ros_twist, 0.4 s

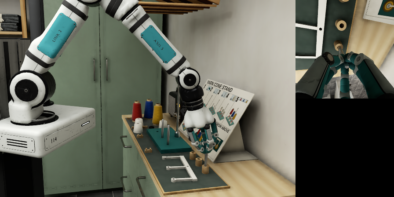R 586 211 98, 27 11 -96, 93 -27 23, 4, tips 0 -9 146, 9 -3 147, 6 9 147, -6 9 146, -9 -3 147. Base. Camera 691 -740 463, -31 93 -20, 95 32 1

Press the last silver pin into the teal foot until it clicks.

twist: {linear: {x: -0.024, y: 0.015, z: 0.079}, angular: {x: -0.01, y: 0.01, z: 0.07}}
gripper: {position: 0.028}
thumb: {thumb_x: 0.000, thumb_y: 0.000, thumb_z: 0.000}
index: {index_x: 0.000, index_y: 0.000, index_z: 0.000}
middle: {middle_x: -0.001, middle_y: 0.001, middle_z: 0.002}
ring: {ring_x: 0.000, ring_y: 0.000, ring_z: 0.000}
little: {little_x: 0.000, little_y: 0.000, little_z: 0.000}
cmd_vel: {linear: {x: 0.000, y: 0.000}, angular: {z: 0.000}}
